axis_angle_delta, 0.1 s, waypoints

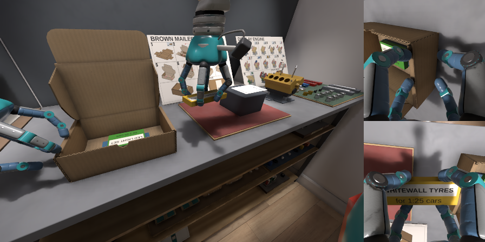R 373 -276 129, 0 -1 -100, 78 63 -1, 53, tips 0 -33 123, 33 0 123, 0 34 122, -34 0 123. L 453 46 70, -14 -58 -80, -55 72 -42, 51, tips 0 32 123, 32 0 123, 0 -33 123, -32 0 123. Base. Head -35 31. Camera 149 -52 248, 69 -49 -52, -58 -81 0

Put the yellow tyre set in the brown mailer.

right position: -1.1 2.6 -0.1; rotation: -0.01 -0.01 -1.00 2.6; gripper: 3.9; thumb: 0.0 1.9 -0.7; index: -2.7 0.0 -1.0; middle: 0.0 -2.6 -1.0; ring: 2.6 0.0 -0.9
left position: -0.1 0.0 -0.4; rotation: 0.84 -0.54 0.06 0.7; gripper: 5.1; thumb: 0.0 0.0 0.0; index: -0.4 0.0 0.0; middle: 0.0 0.1 0.0; ring: 0.0 0.0 0.0
base: 0.0 0.0 0.0
head: 0.2 0.0
